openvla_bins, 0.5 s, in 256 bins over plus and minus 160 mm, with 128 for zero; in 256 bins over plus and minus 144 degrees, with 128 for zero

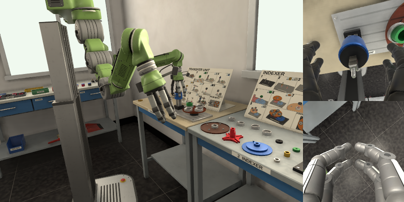R 52 48 639, 40 91 9, -17 17 -97, 4, tips 18 -10 147, 18 10 147, -18 10 147, -18 -10 147. L 187 -56 1408, 8 96 26, 26 23 -94, 123, tips 18 69 147, 18 -70 147, -18 -70 147, -18 70 147. Base. Camera 455, -8 -96 -26

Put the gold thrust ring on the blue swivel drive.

128 128 128 128 128 128 8 128 128 128 128 128 128 128 128 128 128 128 128 93 72 151 129 135 130 178 128 120 128 128 142 128 128 142 128 128 114 128 128 128 128
